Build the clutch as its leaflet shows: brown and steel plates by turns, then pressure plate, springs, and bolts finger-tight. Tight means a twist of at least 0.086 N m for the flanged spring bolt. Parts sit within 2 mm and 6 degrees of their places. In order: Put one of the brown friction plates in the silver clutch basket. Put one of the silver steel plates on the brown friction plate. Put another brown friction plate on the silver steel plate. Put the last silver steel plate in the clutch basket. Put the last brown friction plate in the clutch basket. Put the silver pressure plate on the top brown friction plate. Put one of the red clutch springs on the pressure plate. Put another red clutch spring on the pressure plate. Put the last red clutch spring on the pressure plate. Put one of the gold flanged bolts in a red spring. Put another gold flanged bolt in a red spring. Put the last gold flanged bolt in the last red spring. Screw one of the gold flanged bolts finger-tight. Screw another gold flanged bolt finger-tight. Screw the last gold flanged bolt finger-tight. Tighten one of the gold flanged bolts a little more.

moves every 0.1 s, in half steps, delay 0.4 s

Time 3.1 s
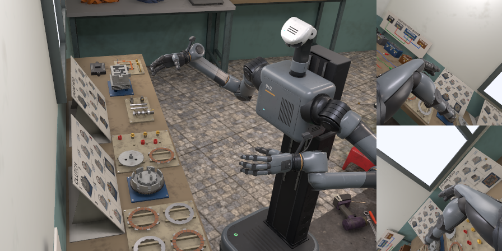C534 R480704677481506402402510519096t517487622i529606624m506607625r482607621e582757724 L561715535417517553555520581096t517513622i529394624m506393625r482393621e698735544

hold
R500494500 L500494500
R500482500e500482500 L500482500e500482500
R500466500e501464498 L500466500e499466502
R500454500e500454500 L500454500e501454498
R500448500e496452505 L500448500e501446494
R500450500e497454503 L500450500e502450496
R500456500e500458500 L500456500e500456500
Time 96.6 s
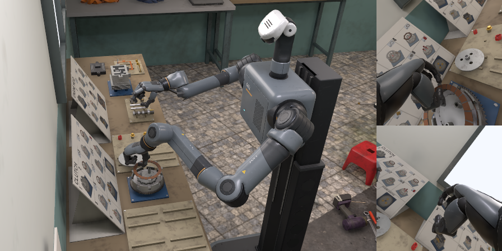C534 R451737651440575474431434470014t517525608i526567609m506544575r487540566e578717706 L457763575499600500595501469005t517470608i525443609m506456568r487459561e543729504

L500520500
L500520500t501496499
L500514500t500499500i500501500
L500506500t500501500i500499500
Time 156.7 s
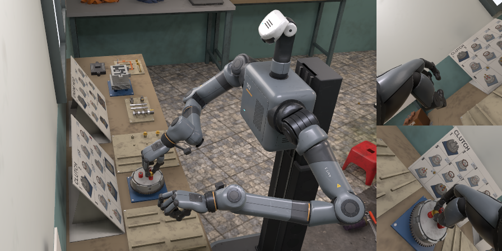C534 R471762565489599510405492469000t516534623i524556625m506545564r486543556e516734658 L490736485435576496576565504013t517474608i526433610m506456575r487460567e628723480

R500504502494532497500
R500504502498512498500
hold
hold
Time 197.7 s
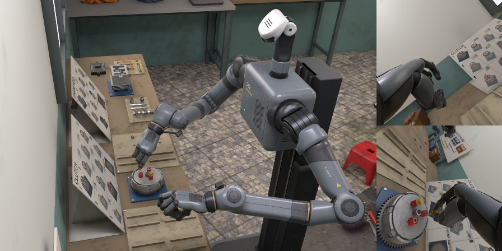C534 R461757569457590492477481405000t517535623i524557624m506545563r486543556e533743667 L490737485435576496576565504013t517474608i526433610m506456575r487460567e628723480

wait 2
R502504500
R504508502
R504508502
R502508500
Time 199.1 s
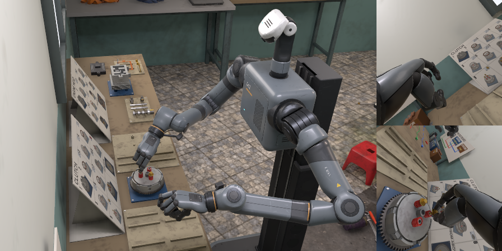C534 R461760568456590492477480405000t517535623i524557624m506545563r486543556e534744667 L490736485435576496575565504013t517474608i526433610m506456575r487460567e628723480

hold
R500500500
hold
hold
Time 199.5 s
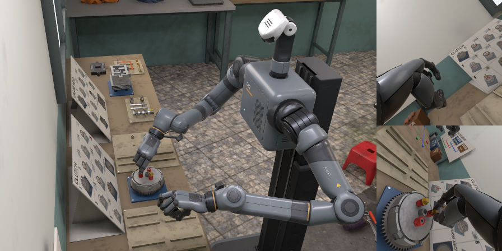C534 R461762568457590492477480405000t517535623i524557625m506545563r486543556e535744667 L490736485435576496575565504013t517474608i526433610m506456575r487460567e628723480

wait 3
R500500502500502500500
R500500502500510500500t504514495i499486494m500500501
R500502500500522500500t504515495i499484493
R498502498499550492500t504513496i499486494
R496502498498578482500t504510497i499489496
R496502498496590476500t504512496i499487495e520528393
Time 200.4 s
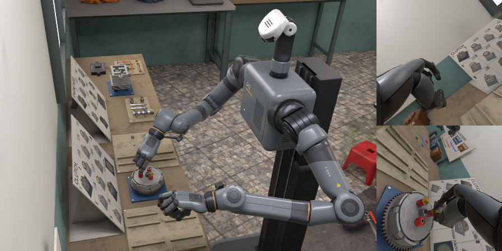C534 R461762568456590493476480405000t517535623i524558625m506545563r486543556e535744667 L490737485435576496576565504013t517474608i526433610m506456575r487460567e628723480

R496502500492592475500t504514496i499486494e490506417
R496502500486592477500t504515495i498484493e457486450
R498502502482592478500e437474468
R498502504480592482500e443472470
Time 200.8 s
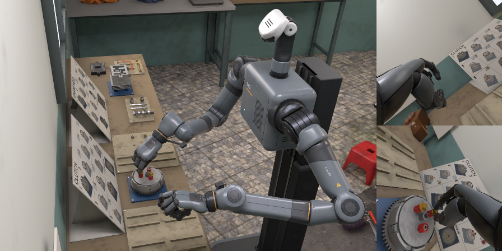C534 R461762568465593509436483425000t516536623i524557624m506545564r486543556e541751654 L490736485435576496575565504013t517474608i526433610m506456575r487460567e628723480

R500504504477588486500t506515495e450472471
R500504502479574490500e468480473
R500502502484558495500
R500502500490532497500
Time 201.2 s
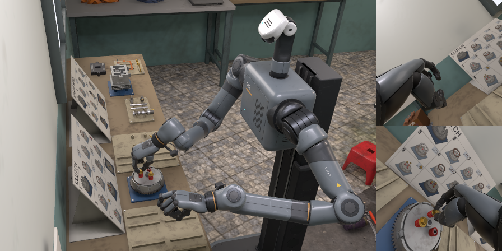C534 R461762569490599513401492486000t516536623i524557624m506545564r486543556e534749641 L490737485435576496576565504013t517474608i526433610m506456575r487460567e628723480

hold
hold
R500504500t504512496i499489495
Rt502504499i500496499
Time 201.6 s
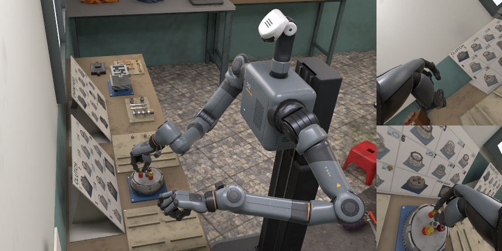C534 R462762569499600501407499537000t516536623i524557624m506545564r486543556e527745634 L490736485435576496575565504013t517474608i526433610m506456575r487460567e628723480

Rt500499500i500501500
Rt500499500i500501500
Rt500498500i500502500
R500502500t500498500i500502500
Rt501494500i501506500m500500502r500499502
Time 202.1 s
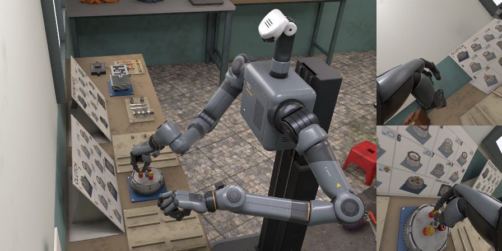C534 R462762569499600500408499539000t516535623i524557624m506545564r486543556e528745633 L490736485435576496575565504013t517474608i526433610m506456575r487460567e628723480

Rt501492500i501508500m500499505r500499505
Rt501494500i501508500m500498507r500498506
Rt500498500i500503501m500499507r500498506
Ri500500501m500500505r500499505
Rm500500504
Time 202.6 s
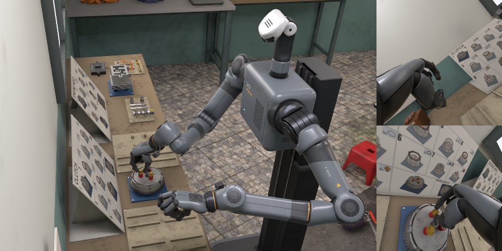C534 R462762569500600500408500538007t516530623i525562624m506545565r487542558e528746633 L490737485435576496575565504013t517474608i526433610m506456575r487460567e628723480

R500496500m500500502r500500502
R500488502500502500500
R501480506500504500500r500500501
R502476522500512500500
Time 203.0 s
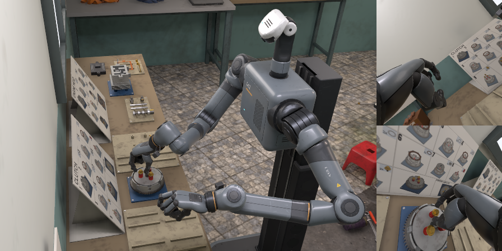C534 R462763569500600500408500538013t516526623i525567625m506544573r487540565e528746633 L490736485435576496575565504013t517474608i526433610m506456575r487460567e628723480

R501476536500518500500e493498513
R502486526500512500500t501500500e473486530
Re454470542
Re448460545
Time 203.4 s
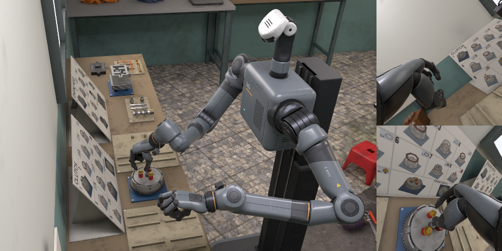C534 R462759570499600500409500541012t516526623i525567625m506543574r487540566e527745633 L490737485435576496576565504013t517474608i526433610m506456575r487460567e628723480

Re448456541
Re448450539
R502500500e448444535
R502500500e451440532
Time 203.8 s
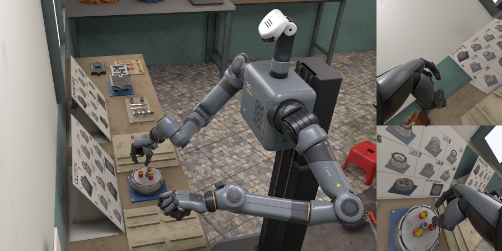C534 R462757574499600500412499547012t517526623i525567625m506543574r487540567e522742639 L490736485435576496575565504013t517474608i526433610m506456575r487460567e628723480

Re453436528
Re456432522
R500500500e460428518
R502500500e463422513
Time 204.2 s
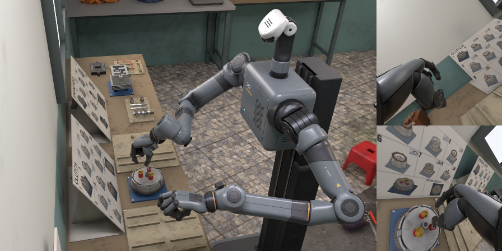C534 R462757574498600500412499547012t517526623i525567625m506543574r487540567e511731647 L490737485435576496575565504013t517474608i526433610m506456575r487460567e628723480

Re467420509
R500500500500500498500e470420501
Re474418498
R500498500e478416494
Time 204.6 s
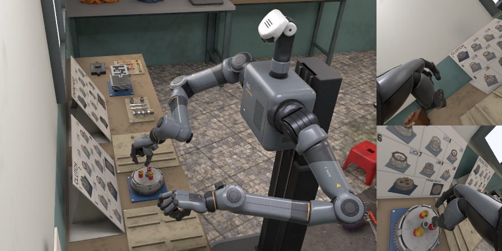C534 R462757574498600500412498547012t517526623i525567625m506543574r487540567e501716652 L490736485435576496575565504013t517474608i526433610m506456575r487460567e628723480

R502498500e483414488
R503500508500502498500t500502500i500497500e489418489
R502496540498520498500t500504500i500495500e497438510
R503494575498538500500i500494500e507468537
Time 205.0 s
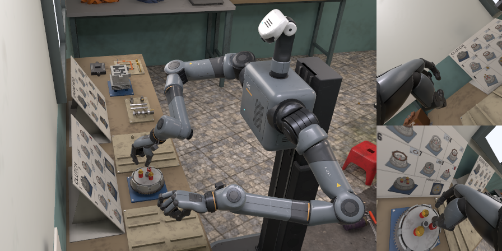C534 R462757574498600500412499547012t517526623i525567625m506543574r487540567e494698653 L490736485435576496575565504013t517474608i526433610m506456575r487460567e628723480

R503498595498546502500t500503501i500494500
R504504603498548502500t500503501i500494500
R504510605500550502500t499504500i499494500
R504512603500552502500t499506500i499494500e521498556
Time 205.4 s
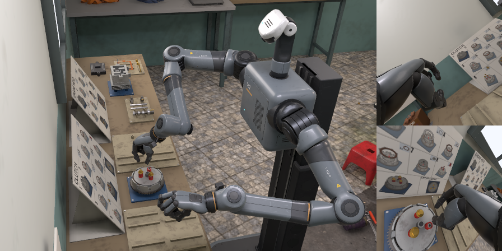C534 R462757580499600499417499556008t517529623i525563625m506543574r487540567e492682652 L490737484435576496575565504013t517474608i526433610m506456575r487460567e628723480

R504514603500554502500t500506500i500494500
R504516607500554502500t500506500
R506518607500554502500t501506499i500497499
R506516605498552502500t500503499i499496499
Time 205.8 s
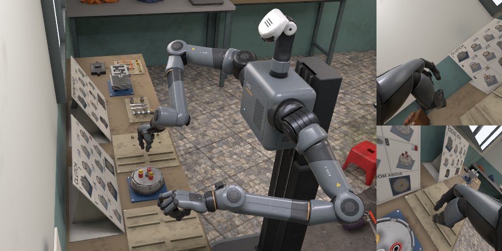C534 R463758603496600498444500583000t517533624i524556625m506543574r487540567e496681665 L490736485435576496575565504013t517474608i526433610m506456575r487460567e628723480

R503514591498546502500t501508497i499491497m500500499r500500498e535512550
R503512577500538502500m500500497r500500497e542550548
R501514570500536500500t501503499i500496498r500500497e552582549
R501518576500538502500t501504499m500500497r500500497e560594544
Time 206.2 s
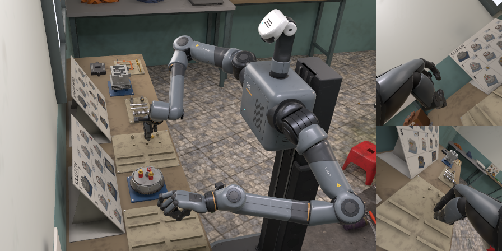C534 R464761626493600498482500598000t517539624i524551625m506543574r487540567e502681678 L490736485435576496575565504013t517474608i526433610m506456575r487460567e628723480

R503524575500536502500t501504499m500500497r500500497e559586534
R502526558500528502500t501504499i500501500m500500498r500501499e542562518
R501526534500516502500t501504499m500500501r500500501e526540506
R501520514502506500500t501503499m500500502r500500502e512522501
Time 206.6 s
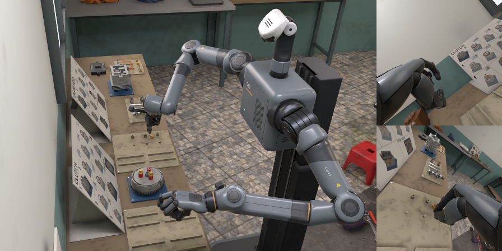C534 R465765644492600499512502599000t516539623i524549624m506544572r487540564e512690689 L490737485435576496576565504013t517474608i526433610m506456575r487460567e628723480

R500512502502502500500m500500503r500500502
Rr500500502
Rt501504499
hold
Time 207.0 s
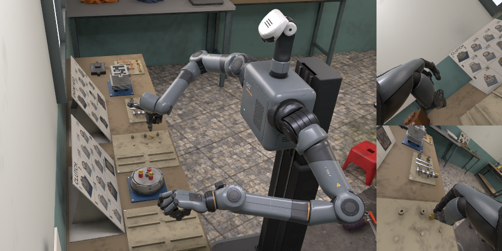C534 R465770655491600500530503595000t516538624i524548624m506544570r487541563e522705694 L490736485435576496575565504013t517474608i526433610m506456575r487460567e628723480

hold
hold
hold
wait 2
R500498498
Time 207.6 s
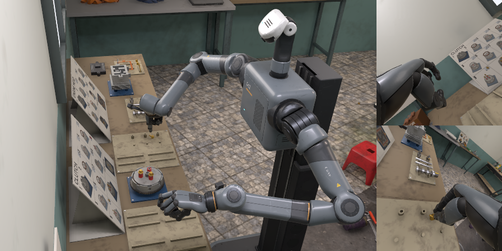C534 R466771655491600501530502595000t516538624i524548624m506544573r487540565e522706694 L490736485435576496576565504013t517474608i526433610m506456575r487460567e628723480

Rt500503499
R500500500
Ri500502500
hold
R500500500i500501500m500500499r500500499
Rt501504499
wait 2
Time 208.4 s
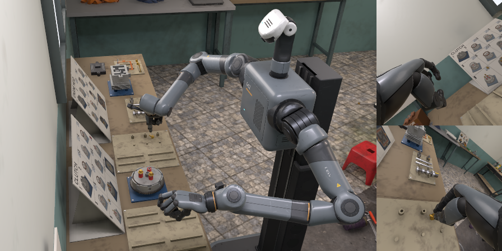C534 R465771655491600501530502595000t515538624i524548624m506544573r487540565e522706694 L490737485435576496576565504013t517474608i526433610m506456575r487460567e628723480

Rt501503499
Ri500502500
hold
Rt501504499i500501500
hold
Rm500500499
Rr500500499
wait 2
Ri500502500
Rt500503499
hold
R500504502500496504500
R500508502499492508500
R502512504499490512500
R501518506498486516500
R501520506498484518500
